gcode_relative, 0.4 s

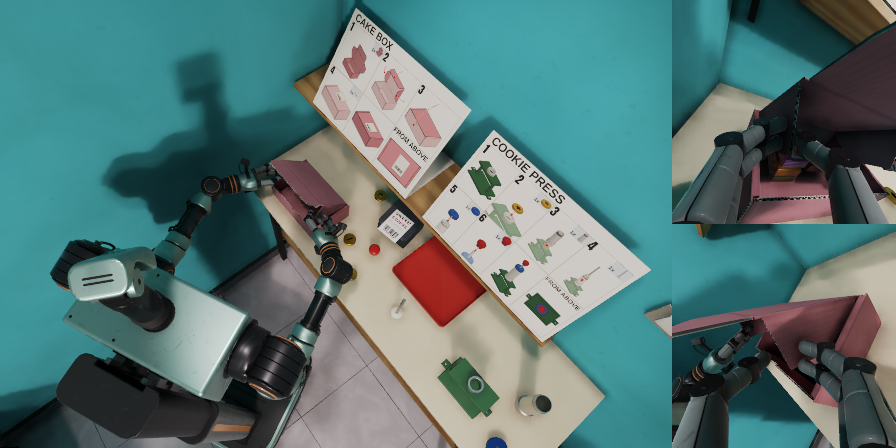R 554 -78 960, 69 62 -37, 25 -68 -69, 30, tips 0 -23 145, 12 24 147, -12 23 146. L 651 105 948, 73 -66 -18, -57 -73 38, 0, tips 0 10 146, 12 -5 145, -12 -8 145. Base. Camera 13 -380 2238, 39 17 -91, 43 -90 2

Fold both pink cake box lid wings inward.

T1 G91 G1 X-13.5 Y-24.7 Z16.5 A-0.1 B0.3 C0.9 S71.6
T1 M100 (thumb) 0.0 -20.5 0.0
T1 M100 (index) 0.0 24.5 -0.7
T1 M100 (middle) 0.0 21.0 0.3
T2 G91 G1 X0.1 Y0.3 Z-0.1 A0.0 B0.0 C0.0 S0.2
T2 M100 (index) 0.0 -1.7 0.5
